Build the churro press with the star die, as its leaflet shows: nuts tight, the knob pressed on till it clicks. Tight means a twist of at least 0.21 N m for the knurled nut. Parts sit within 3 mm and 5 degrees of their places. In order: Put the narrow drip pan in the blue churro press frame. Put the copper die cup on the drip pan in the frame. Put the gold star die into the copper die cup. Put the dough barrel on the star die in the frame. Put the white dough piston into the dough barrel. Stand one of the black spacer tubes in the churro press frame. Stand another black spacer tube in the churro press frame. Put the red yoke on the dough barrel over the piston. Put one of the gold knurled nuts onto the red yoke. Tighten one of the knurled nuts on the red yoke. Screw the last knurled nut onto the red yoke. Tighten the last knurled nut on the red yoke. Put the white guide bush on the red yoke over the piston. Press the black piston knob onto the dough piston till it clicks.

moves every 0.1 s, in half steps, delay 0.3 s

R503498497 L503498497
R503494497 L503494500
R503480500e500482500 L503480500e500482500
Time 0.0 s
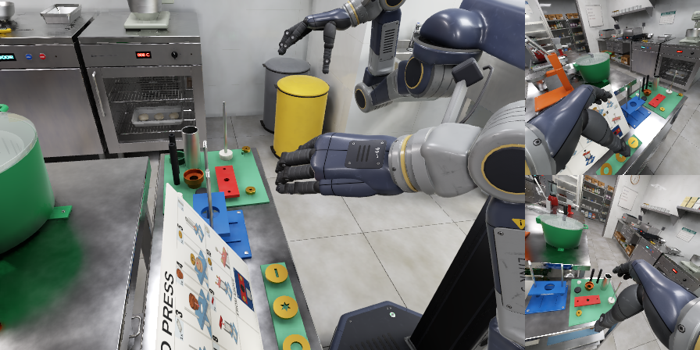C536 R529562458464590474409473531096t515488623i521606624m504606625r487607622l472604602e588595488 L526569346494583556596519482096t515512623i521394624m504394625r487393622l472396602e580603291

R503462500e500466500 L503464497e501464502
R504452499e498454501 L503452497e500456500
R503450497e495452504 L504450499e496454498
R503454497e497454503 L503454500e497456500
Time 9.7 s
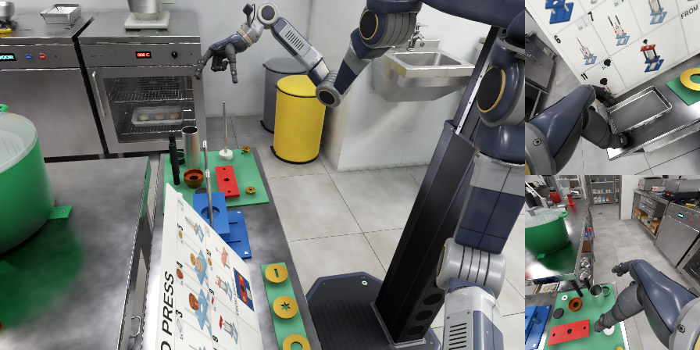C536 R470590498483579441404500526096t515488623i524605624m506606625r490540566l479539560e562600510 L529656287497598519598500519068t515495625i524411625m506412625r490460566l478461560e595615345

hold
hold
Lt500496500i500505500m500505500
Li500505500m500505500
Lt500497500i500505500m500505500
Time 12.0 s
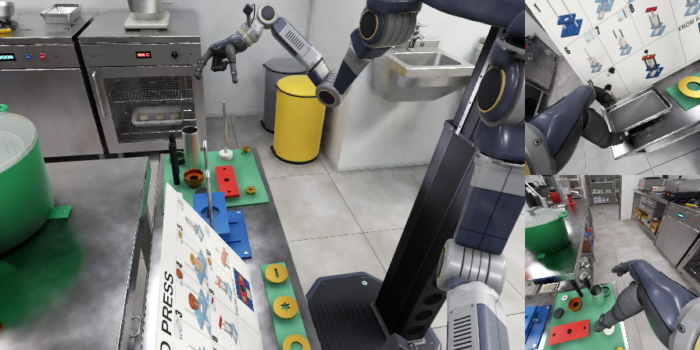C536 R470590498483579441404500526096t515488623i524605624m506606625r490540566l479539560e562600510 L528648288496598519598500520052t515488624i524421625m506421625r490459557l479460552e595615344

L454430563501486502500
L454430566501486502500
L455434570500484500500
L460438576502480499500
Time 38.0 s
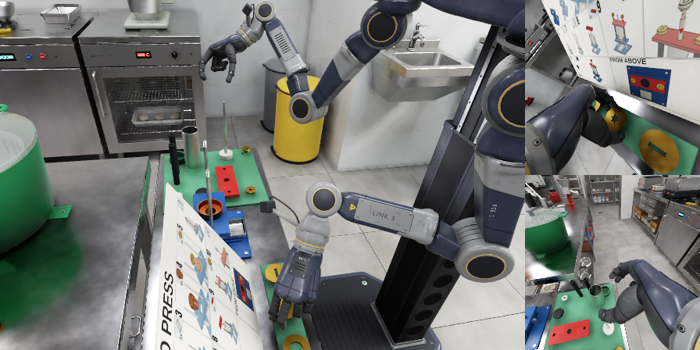C536 R469590499484579440404500527065t515507625i524587626m507587626r490540566l478539560e539604483 L518654350498600501539500592046t515486625i524425626m506425625r490459566l479461560e606616357

L502498499t501488498i499505499m500505499l501499497
L502484499t500488498i500507499m500507499r500500497l501499497
L502470499r500500497
L502466499l500500498
L502468499i499507499r500500497l500500498
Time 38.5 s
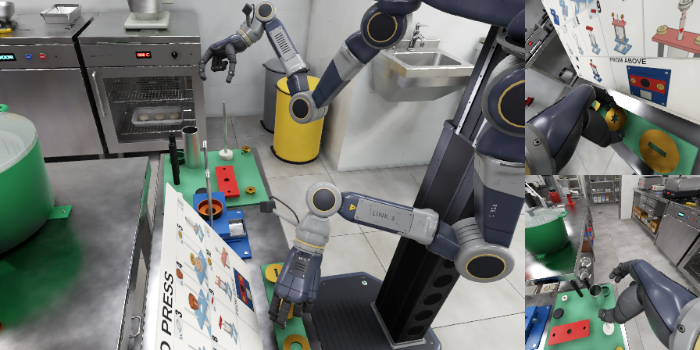C536 R469590499484579440404500527065t515507625i524587626m507587626r490540566l478539560e539604483 L518654350499600501539500592044t515484624i524424625m506424625r490459563l479461557e606616357

L503480500
Lr500500497l500499498
L502498499
hold
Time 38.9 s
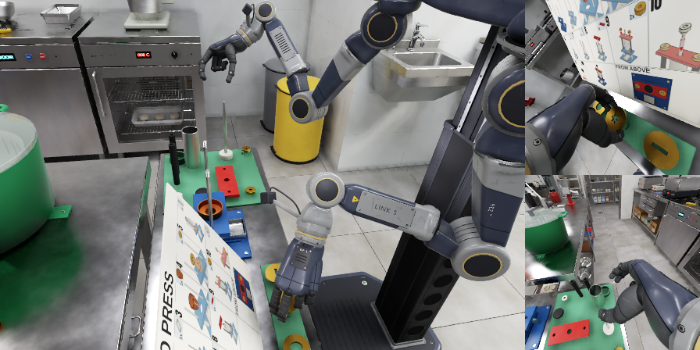C536 R469590499484579440404500527065t515507625i524587626m507587626r490540566l478539560e539604483 L518647350498600501539500592044t515484624i524425625m506425625r490459560l479460554e605616358

L502498499t501488498r499499498l500499498
L499484508
L495466522
L486456546r500498499
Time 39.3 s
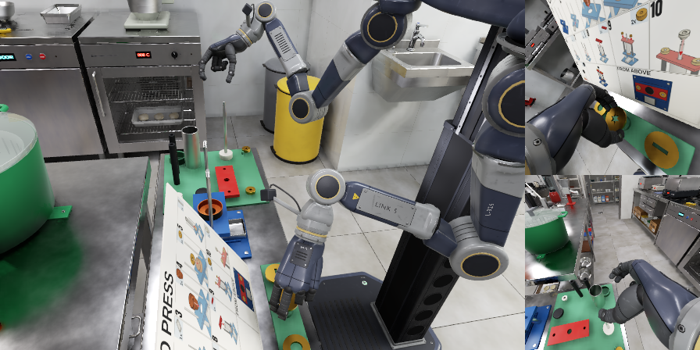C536 R469590499484579440404500527065t515507625i524587626m507587626r490540566l478539560e539604483 L518646350498600501539500592044t515484624i524425625m506425625r490459558l479459552e604616358

L476456568499500498500
L470460581
L466462587499500498500
L463466589
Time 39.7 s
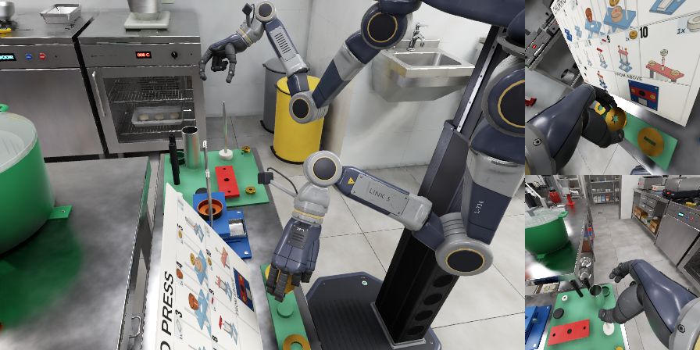C536 R469590498484579440404500527065t515507625i524587626m507587626r490540566l478539560e539604483 L515638360499600500539500592044t515484624i524425625m506425625r490457556l478458551e596617363

L460470589e438482566
L457472585499500498500
L454474584
L447476580
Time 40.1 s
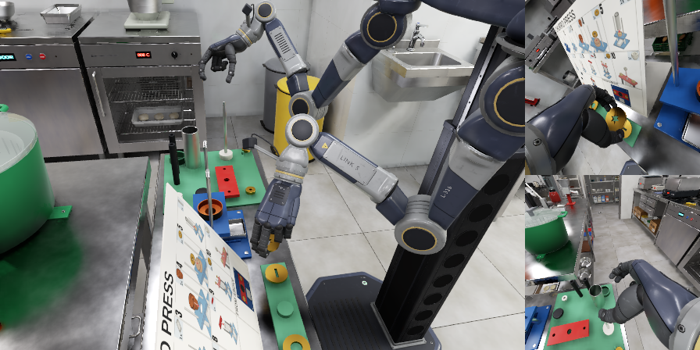C536 R469590499484579440404500527065t515507625i524587626m507587626r490540566l478539560e539604483 L506631379500600499539501592044t515484624i524425625m506425625r490457556l478458551e582614376

L440478575502502499500
L431480564
L422484551500500500500
L424496522
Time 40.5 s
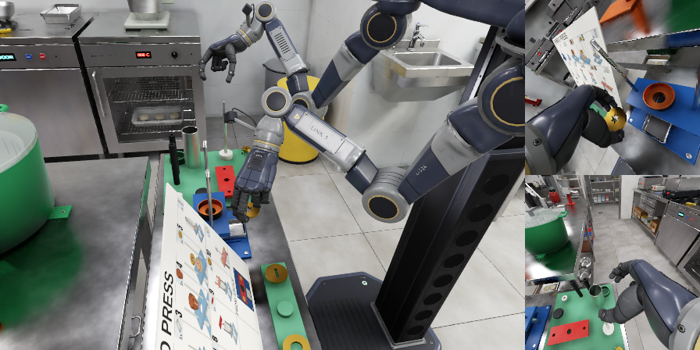C536 R469590499484579440404500527065t515507625i524587626m507587626r490540566l478539560e539604483 L494626398501600499539501592044t515484624i524425625m506425625r490457556l478458551e568606389

L434510493t502488499
L458522481
L480526483
L495518488
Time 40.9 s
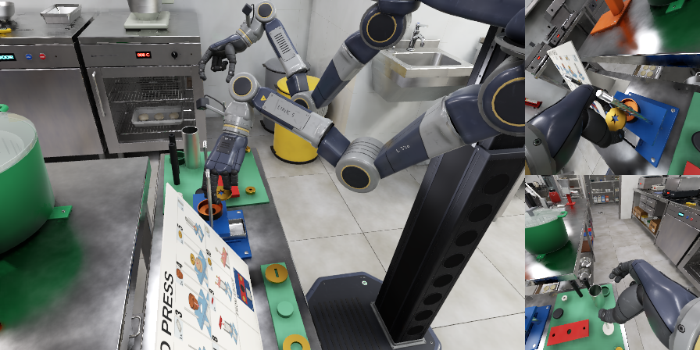C536 R469590499484579440404500527065t515507625i524587626m507587626r490540566l478539560e539605483 L477625404502600498539501592044t515484624i524425625m506425625r490457556l478458551e556595396

hold
hold
hold
hold
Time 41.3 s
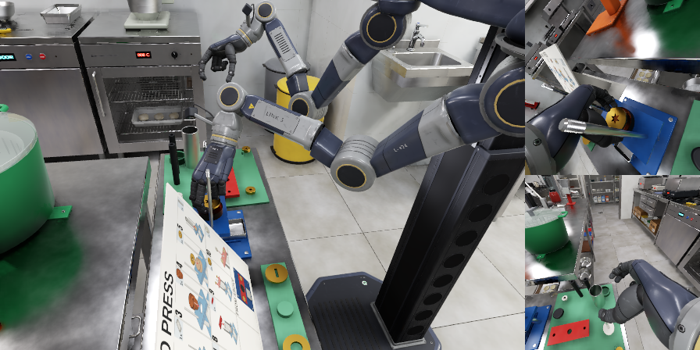C536 R469590499484579440404500527065t515507625i524587626m507587626r490540566l478539560e539605483 L475629402502600498539501592044t516484624i524425625m506425625r490457556l478458551e555595395

L503502497
L503506497501500502500
L503508497
L502508499
hold
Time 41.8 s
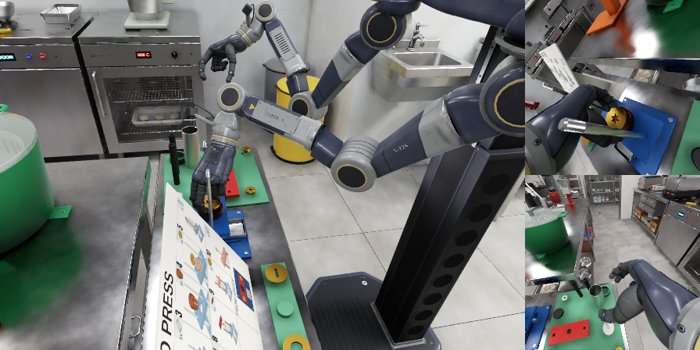C536 R469590499484579440404500527065t515507625i524587626m507587626r490540566l478539560e539604483 L475630401501600499539501592044t516484624i524425625m506425625r490457556l478458551e555596394

Lt499488498
hold
hold
L504502499502500499500
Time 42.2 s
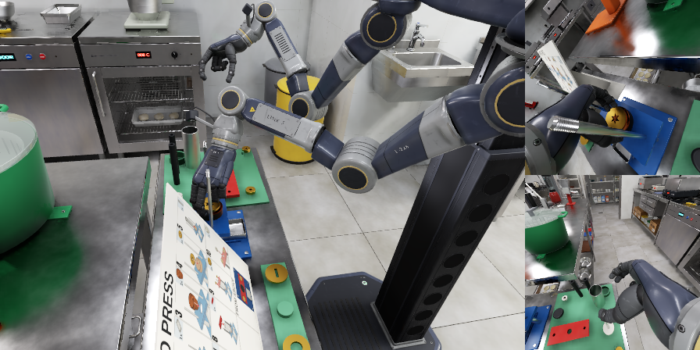C536 R469590499484579440404500527065t515507625i524587626m507587626r490540566l478539560e539604483 L474631401501600499539501592044t516485624i524425625m506426625r490457556l478458551e555596394

R500498497500502500500t500498500i500501500m500502500 Lt501492499i500504499m500504499
R495502491500508500500 Lt500498500i500501500m500501500
R489506484502516499500 Lt500501500i500499500m500499500
R485510479503524497500 L503500497t500502500i500497500m500498500
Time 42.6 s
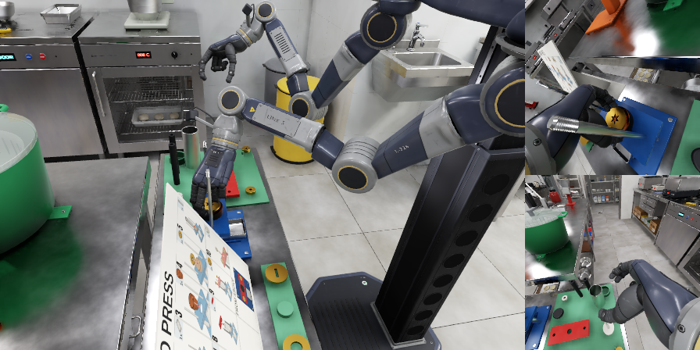C536 R469590499484579440404500527065t515507625i524587626m507587626r490540566l478539560e539605483 L474631401501600499539501592044t515485624i524426625m506425625r490457556l478458551e555596394

R482512476503530497500 Lt500503500i500496500m500496500
R481514474503532497500 Lt500505500i500493500m500493501r500501501l500500501
R481516474503534497500 L502494499t500504500i500494500m500490501r500502504l500502504
R482516476503536497500 L502476499t500502500m500493500r500501503l500501503
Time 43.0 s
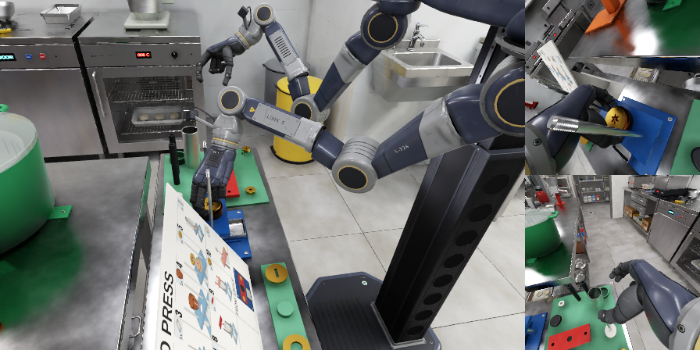C536 R466592496477580444409501540068t515505625i524588626m507589626r490540566l478539560e542607477 L475631402501600499539500592047t515487624i524424625m506425624r490457556l478458551e555596394

R484518475503536497500 L504456502m500498500r500501507l501502505
R484520475503534497500 L509444511503502503500r500501505l500500503
R482520476503534497500 L521440522505508506500r500500504l500500503
R483522477503534497500 L546442529511516509500i499499500r500500502l500500502
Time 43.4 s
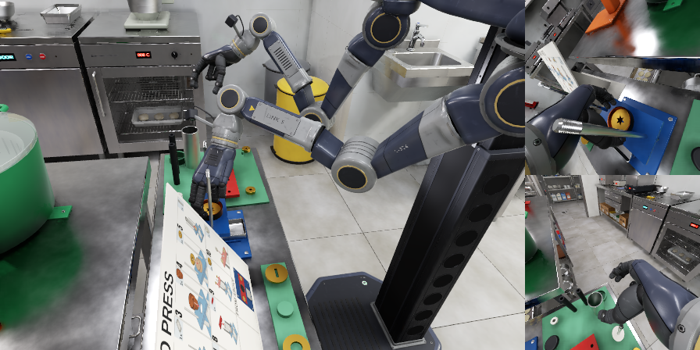C536 R461596491465581454422503563068t515505625i524588626m507589626r490540566l478539560e547611471 L475628401501600499539500592059t515491624i524417625m506415625r490459559l478460554e554595395

R485524479503534497500 L569450522516520513500r500500502
R486526478503534497500 L580464486519522516500
R487526479503536497500 L581478450520524517500l501500501
R487528482503536497500 L573488425519524516500
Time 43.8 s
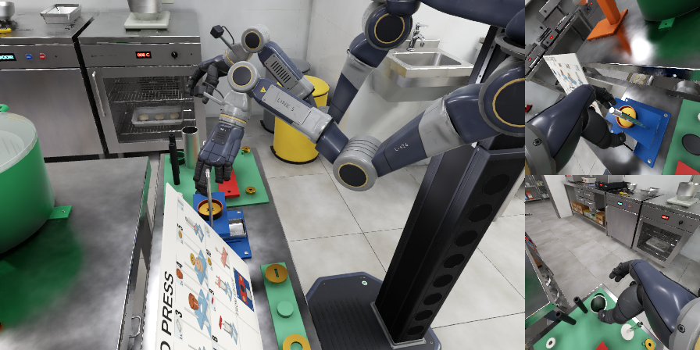C536 R456602486456583465442503581068t515505625i524588626m507589626r490540566l478539560e550612466 L481615407496600506547497588059t515491624i524417625m506416625r490459564l478460558e561599395

R487530485503534497500 L564494411519524516500
R488532486503534497500 L557498407520524514500l500501501
R492530488503534497500 L551500406519524516500
R498528491503530497500 L547502404519522516500
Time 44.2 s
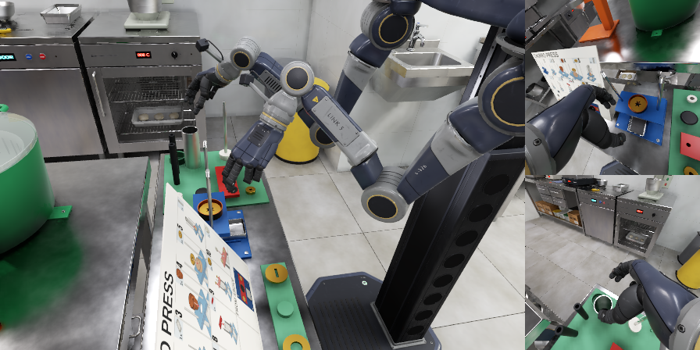C536 R452608483451585480465502594068t515505625i524588626m507589626r490540566l478539560e550612463 L497610396485596522563492577059t515491624i523416625m506416625r490459566l479460559e578612379

R500524494503524497500 L545502401519522516500
R500520497502518499500 L542504401519524516500
R502516499500510500500 L539504404519524516500
R502508499500504500500 L537504405520524517500
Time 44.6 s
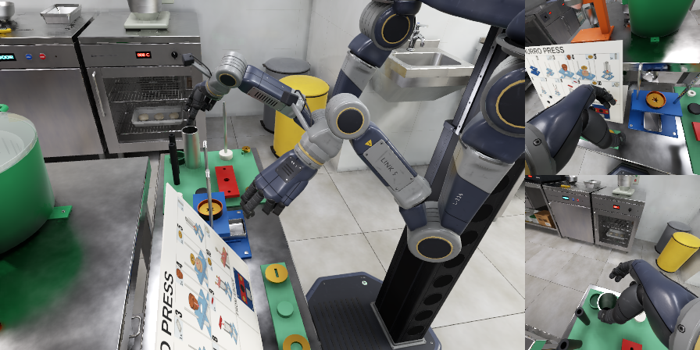C536 R450615481450586494489500599068t515505625i524588626m507589626r490540566l478539560e547611460 L508610376480590539577490563059t515491624i523416625m506416625r490459566l479461560e597617363

L536506404520524517500
R501500502 L533506403520524517500
L530506406519522516500
L525506415516522515500
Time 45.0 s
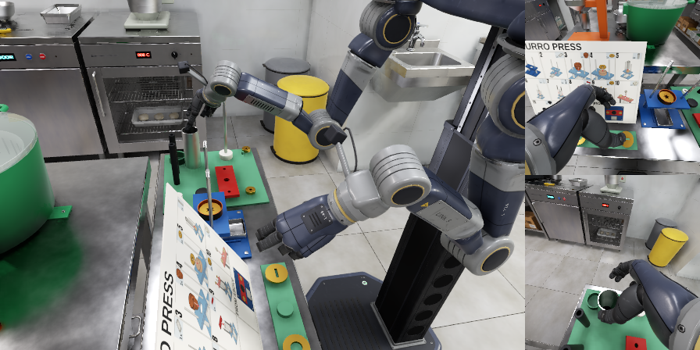C536 R450618481450586498496500600068t515505625i524588626m507589626r490540566l478539560e547611460 L516611354478581555588492547059t515491624i523416625m506416625r490459566l479461560e607616363

L520504431513520512500e373490496
L515502450509512508500e403486485
L511500470504506505500e449490483
L508500488e482496489
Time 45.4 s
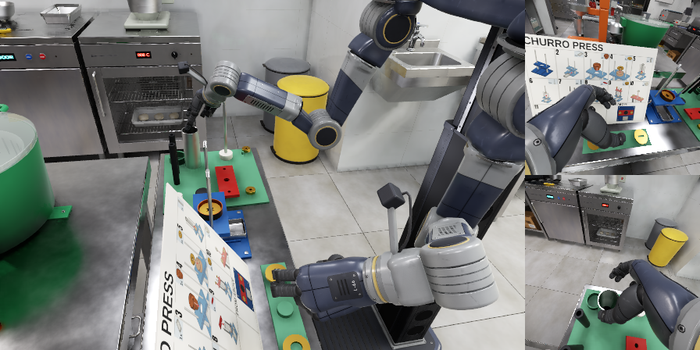C536 R450618481450586498496500600068t515505625i524588626m507589626r490540566l478539560e547611460 L522612335478569569595498532059t515491624i523416625m506416625r490459566l479461560e584616365

Le496498495
hold
hold
L500498500
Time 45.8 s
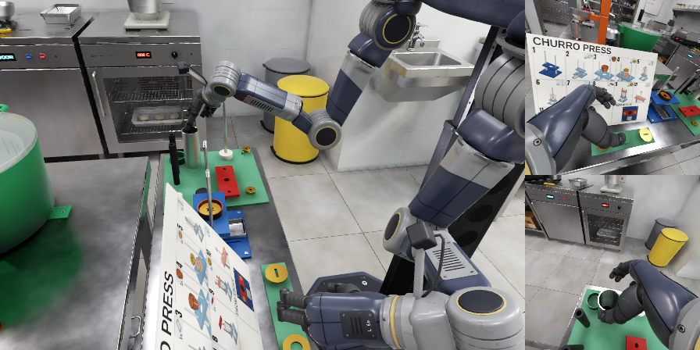C536 R450618481450586498496500600068t515505625i524588626m507589626r490540566l478539560e547611460 L524613329479567572596500528059t515491624i523416625m506416625r490459566l479461560e578615363

hold
R502510499
R503526500
R503536500499500498500
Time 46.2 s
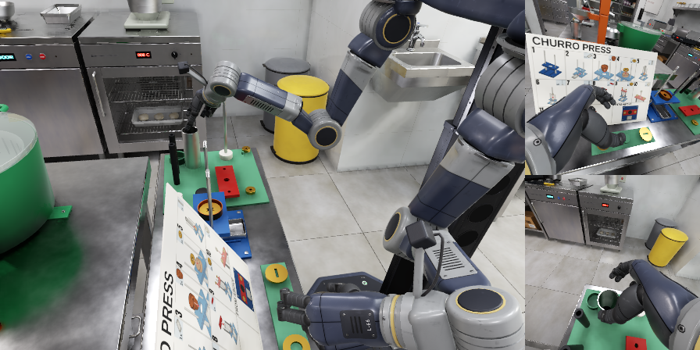C536 R450618481450586498496500600068t515505625i524588626m507589626r490540566l478539560e547611460 L524613329479567571596500528059t515491624i523416625m506416625r490459566l479461560e578615363

R503538500
R503534500500500500500
R503526500
R503516500
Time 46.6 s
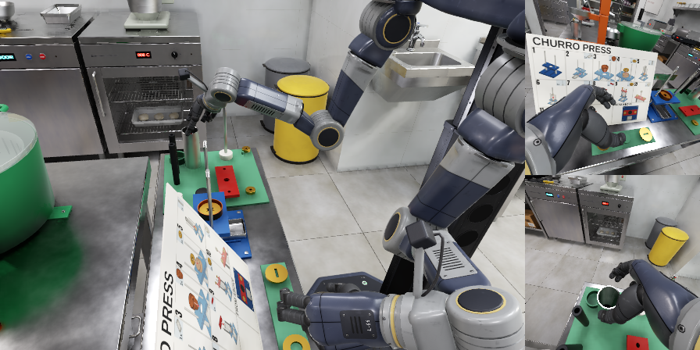C536 R450624481450587497496500600068t515505625i524588626m507589626r490540566l478539560e550612460 L524613329479567571596500528059t515491624i523416625m506416625r490459566l479461560e578615363

hold
hold
Rt500501500i500499500m500498500
Rt500505500i500496500m500495500
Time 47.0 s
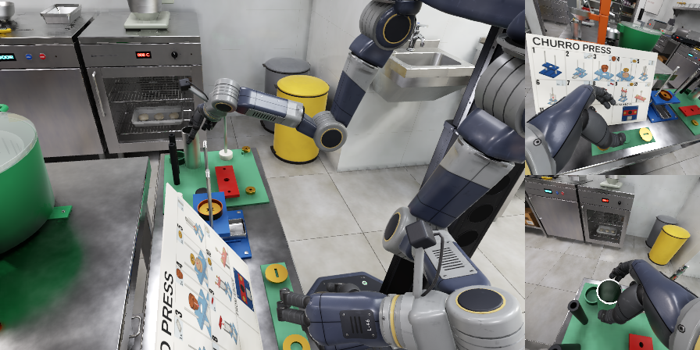C536 R451630481450587498496500600068t515505625i524588626m507589626r490540566l478539560e551612461 L524613329479567571596500528059t515491624i523416625m506416625r490459566l479461560e578615363

hold
Ri500496500m500495500
Rt500504500i500496500m500495500
Rt500504500i500496500m500495500
Rt500504500i500495500m500495500
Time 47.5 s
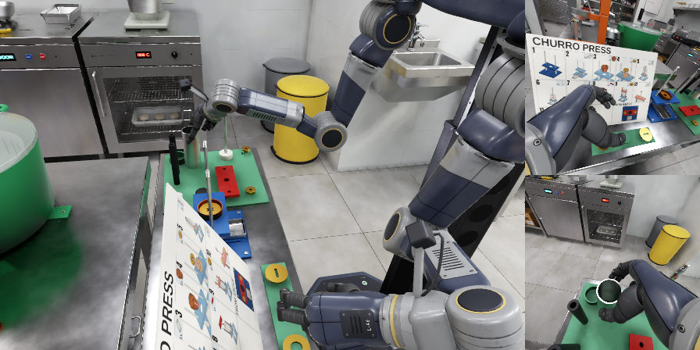C536 R451629481450587498496500600059t515509625i524584626m507584626r490540566l478539560e551612461 L524613329479567571596500528059t515491624i523416625m506416625r490459566l479461560e578615363

Rt500504500i500495500m500494500
Rt500499500i500495500m500494500
Ri500494500m500494500
Ri500494500m500500499
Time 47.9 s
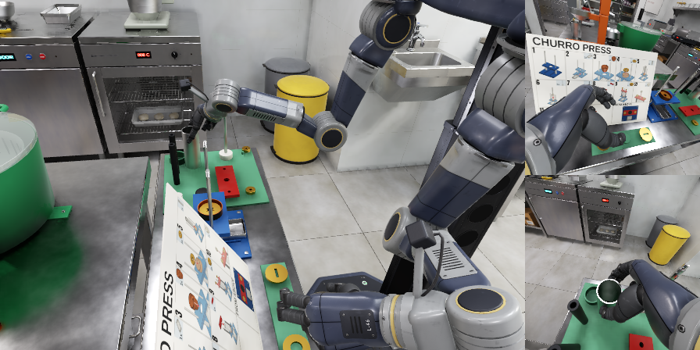C536 R451629481450587498496500600050t515513625i524578626m507577626r490540566l478539560e551612461 L524613329479567571596500528059t515491624i523416625m506416625r490459566l479461560e578615363

Rt500502500i500498500m500498500
Rt501518498i499494499m499493498r500500499l501500498
Rt502531494i498488497m499486496r500500497
Rt503536491i498483496m499483494l501500497
R500488500i498483495r500500497
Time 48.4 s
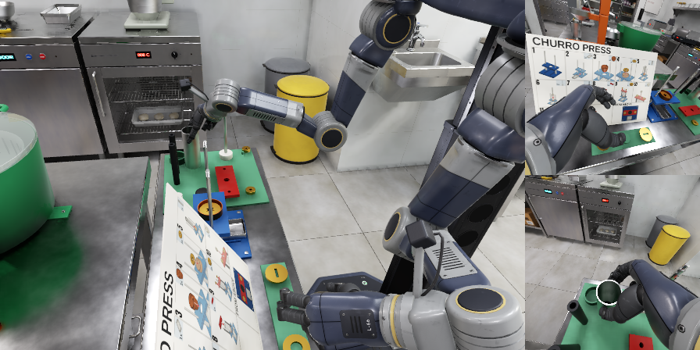C536 R451629481450587498496500600048t515511625i524574626m507575626r490540566l478539560e551612461 L524613329479567571596500528059t515491624i523416625m506416625r490459566l479461560e578615363

R500472500t503535491i498480495m500481494r500500497l501500497
R501460502
R503460500t503536490i498481495r500500497l500500498
R503472500r500500497l500500498
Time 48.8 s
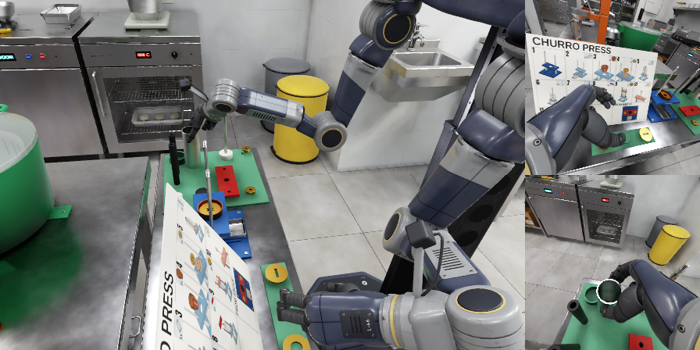C536 R450628481451587498496500600044t515515624i524574625m506574625r490540562l479539557e550612460 L524613329479567571596500528059t515491624i523416625m506416625r490459566l479461560e578615363

hold
Rr500501498l500501498
hold
R503496500
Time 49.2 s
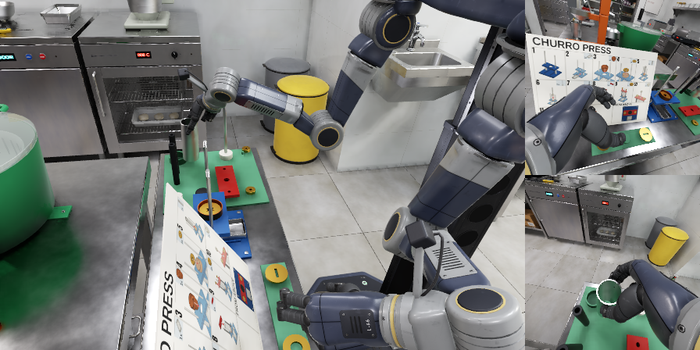C536 R451622481450587498496500600044t515514625i524573625m506573625r490540559l479539554e549611460 L524613329479567571596500528059t515491624i523416625m506416625r490459566l479461560e578615363

R512486492r499501499l500501499
R521470482
R538458462
R554454440r500501499l500501499
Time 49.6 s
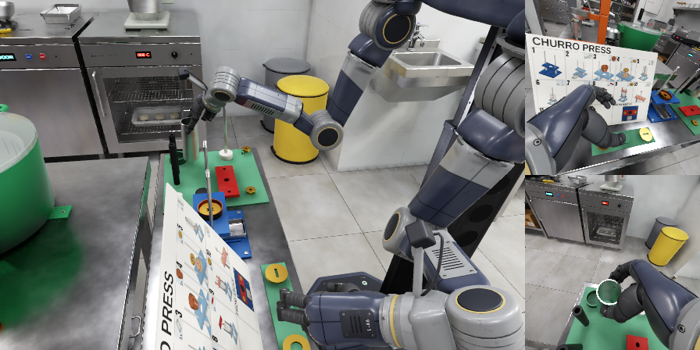C536 R451622481450587498496500600044t515514625i524573625m506573626r490541558l479540552e549611460 L524613329479567571596500528059t515491624i523416625m506416625r490459566l479461560e578615363

R564456427
R566458423
R566462420499500498500
R562464418
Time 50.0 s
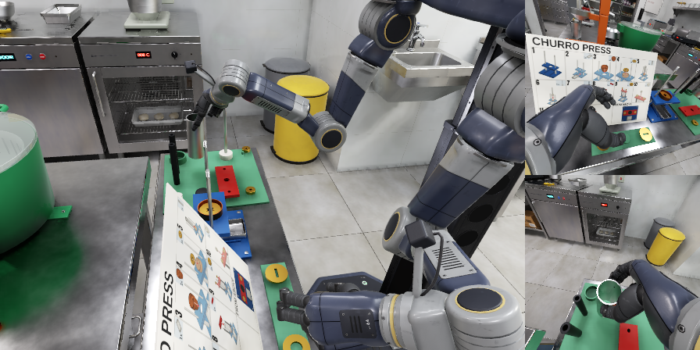C536 R460613471450587498496500600044t515514625i524573625m506573626r490542557l478542551e552612458 L524613329479567571596500528059t515491624i523416625m506416625r490459566l479461560e578615363

R553468423
R544472431499500498500e501492455
R540474436e519490426
R540476429499500496500e533484409
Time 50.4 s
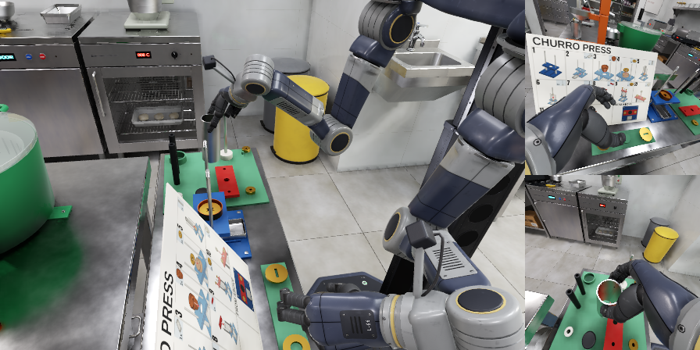C536 R473605453450587497495500600044t515514625i524573625m506573626r490542556l478542551e552612453 L524613329479567571596500528059t515491624i523416625m506416625r490459566l479461560e578615363

R540474418e539474404
R537474408e539468407
R529476402499500498500e534460410
R511482399e527450414
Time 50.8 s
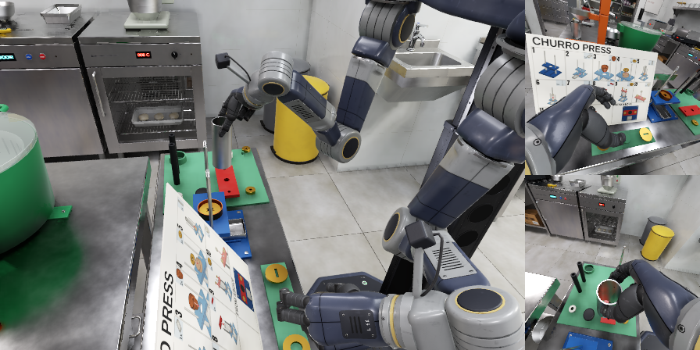C536 R482600438452588497496501600044t515514625i524573625m506573626r490542556l478542551e559608435 L524613329479567571596500528059t515491624i523416625m506416625r490459566l479461560e578614363

R491488400e521440417
R470502415e511440427
R451518437t505536490r500501499e499446443
R455526462e494460463
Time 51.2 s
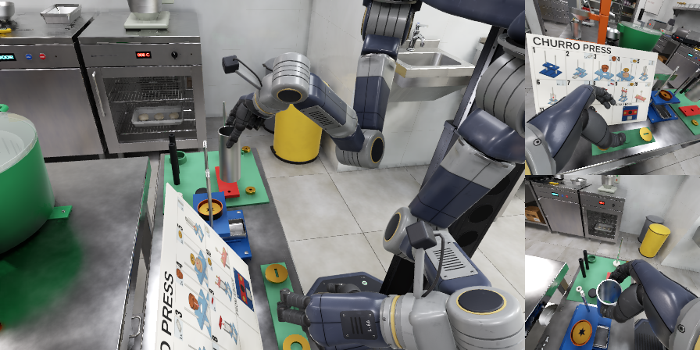C536 R486596415453588497496501600044t515514625i524573625m506573626r490542556l478542551e565598416 L524613329479567572596500528059t515491624i523416625m506416625r490459566l479461560e578614363

R469528485e496480483
R486520499
hold
R503498503
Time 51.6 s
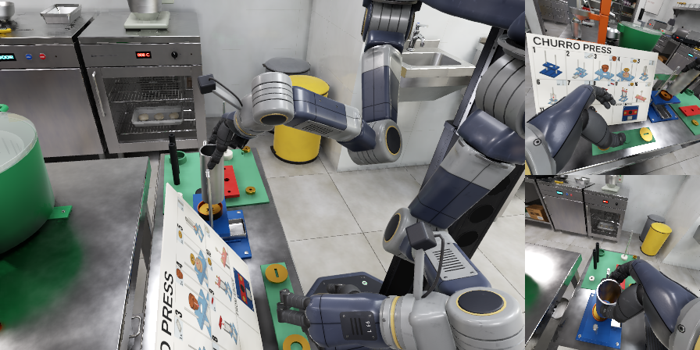C536 R477601402453588497496501600044t516514625i524573625m506573626r490543556l478542551e565589408 L524613328479567572596500528059t515491624i523416625m506416625r490459566l479461560e578615363

hold
hold
hold
R504500505
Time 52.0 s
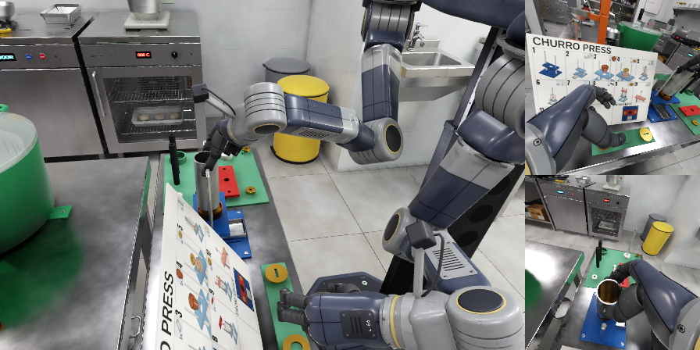C536 R475603402453588497496502600044t516514625i524573625m506573626r490543556l478542551e565589408 L524613329479567572596500528059t515491624i523416625m506416625r490459566l479461560e578615363

R505502506
R507504505
R507504505
hold
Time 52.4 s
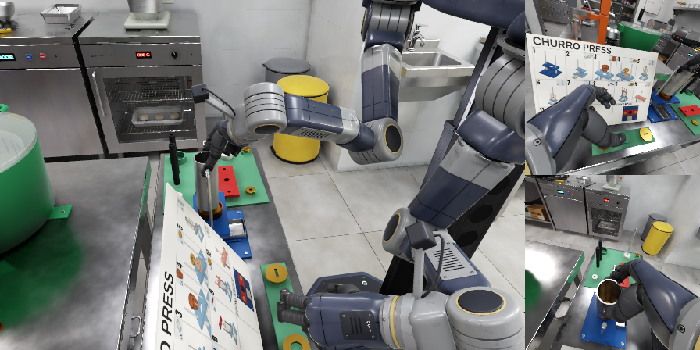C536 R475603402453588497496502600044t516514625i524573625m506573626r490543556l478542551e566590408 L524613329479567572596500528059t515491624i523416625m506416625r490459566l479461560e578615363

hold
Rt502536490
hold
hold
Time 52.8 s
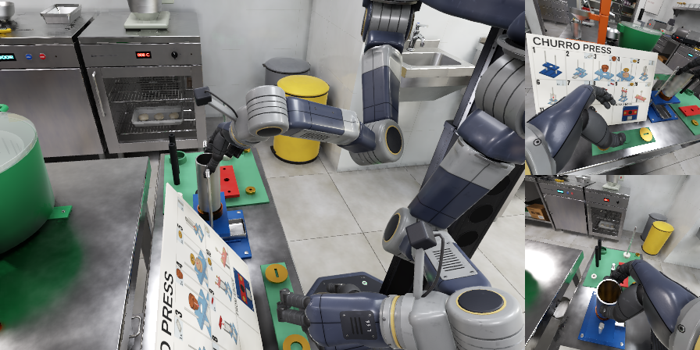C536 R476604403453588496496502600044t516514625i524573625m506573626r490543556l478542551e566591409 L524613329479567572596500528059t515491624i523416625m506416625r490459566l479461560e578615363

R503498503
R503502503
R503506503
R503510503
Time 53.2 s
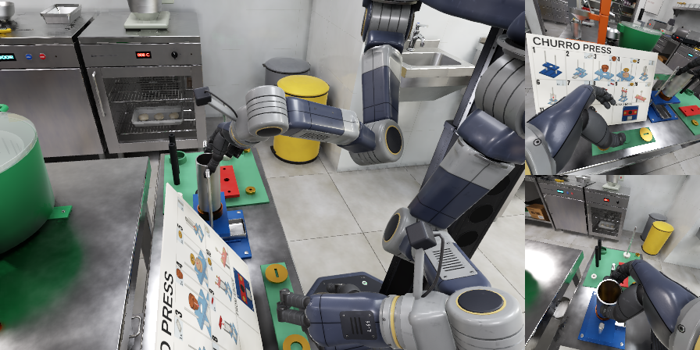C536 R476604403453588497496502600044t515514625i524573625m506573626r490543556l478542551e566591409 L524613329479567572596500528059t515491624i523416625m506416625r490459566l479461560e578615363

R503510503
R504510502
hold
R501500502
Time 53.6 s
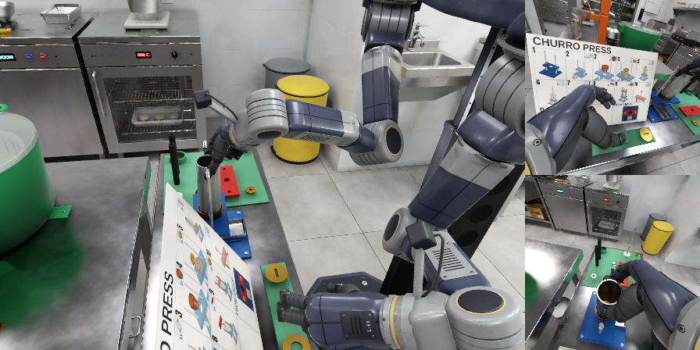C536 R476606403453588497496502600044t515514625i524573625m506573626r490543556l478542551e566592410 L524613329479567572596500528059t515491624i523416625m506416625r490459566l479461560e578615363

hold
hold
R503498503t502528494i498486497m500486495
Rt501510499i499495499m500495499
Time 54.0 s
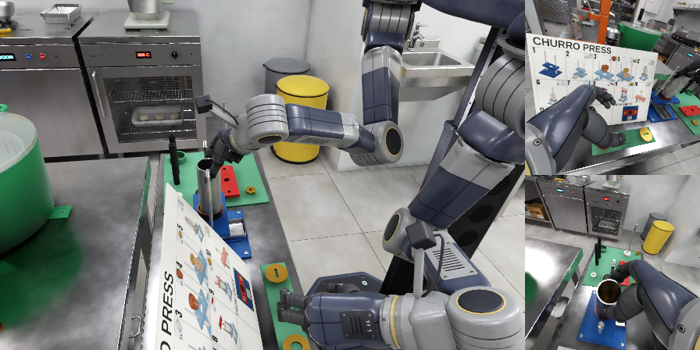C536 R476608403453588497496502600044t515514625i524573625m506573626r490543556l478542551e567592410 L524613329479567572596500528059t515491624i523416625m506416625r490459566l479461560e578615363

Rt500499500i500501500m500501500
Rt500498500i500502500m500502500
Rt500497500i500503500m500503500
Rt500497500i500504500m500504500
Rt500494500i500509500m500510500r500498504l501498504
Rt500497500r500499503l500499503
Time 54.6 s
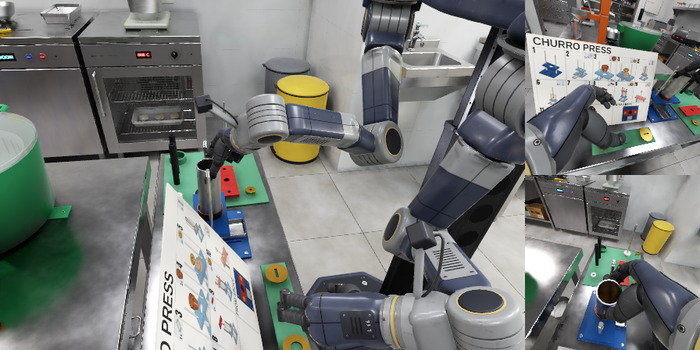C536 R476607403453588497496502600049t515511625i524576625m507575626r490543556l478542551e567592410 L524613329479567572596500528059t515491624i523416625m506416625r490459566l479461560e578615363

Rt500500499m500505500r500498507l501498506
Rt500502500r500499504l500499503
Rt500502500l500500503
Rr500500502l500500502
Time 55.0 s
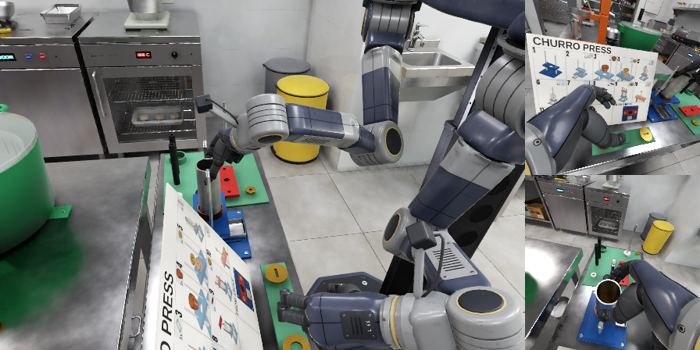C536 R476607403453588497496502600062t515507625i524584626m507584626r490541559l478540554e567592410 L524613329479567572596500528059t515491624i523416625m506416625r490459566l479461560e578615363

Rr500500502
Ri499500500r500500502
R507498502r500500502l501500501
R523496502r500500502
R541492502l500500501
R555484509e538508504
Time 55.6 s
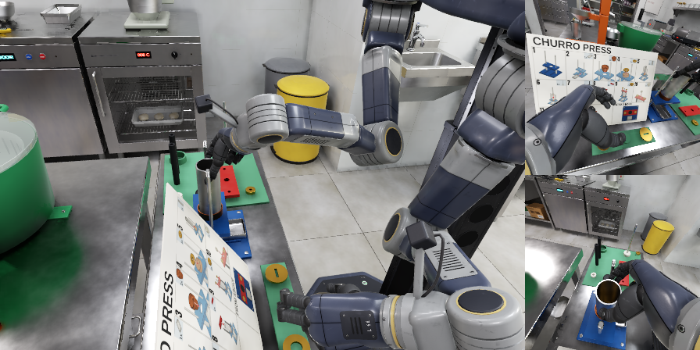C536 R476607403453588497496502600060t515509625i524584625m507584626r490540564l478540558e567592410 L524613329479567572596500528059t515491624i523416625m506416625r490459566l479461560e578615363

R556476523e548504501
R535470557498494504500e540516516
R507464586495486510500
R491462600492482515500
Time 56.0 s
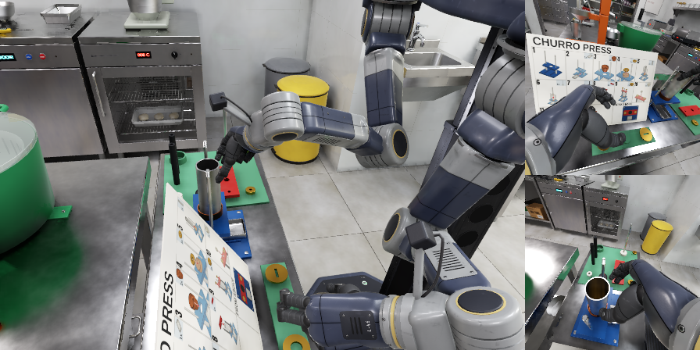C536 R486605404453588496496502600060t515509625i523585625m507584626r490540566l478540559e575594411 L524613329479567572596500528059t515491624i523416625m506416625r490459566l479461560e578615363

R483466604490478519500
R482470605490476522500
R482470605491476523500
R482472605490476522500
